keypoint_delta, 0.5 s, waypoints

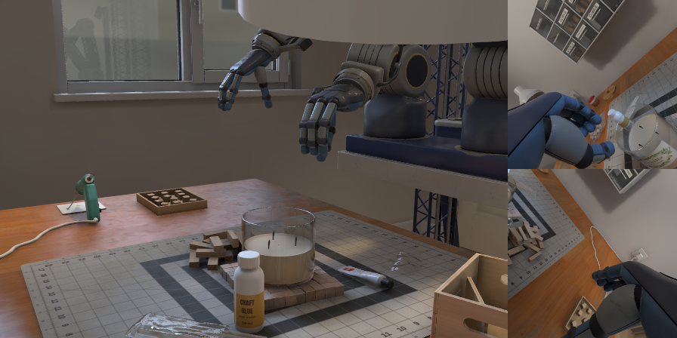R -12 57 1034, 0 100 0, -86 0 -51, 81, tips 13 -10 103, 18 89 104, 3 90 105, -11 90 102. L 91 107 715, -23 92 -32, 53 39 75, 26, tips 13 -20 104, 18 -59 105, 3 -58 105, -10 -60 103. Camera 298, 0 19 98, 100 0 0

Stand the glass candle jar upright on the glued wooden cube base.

done
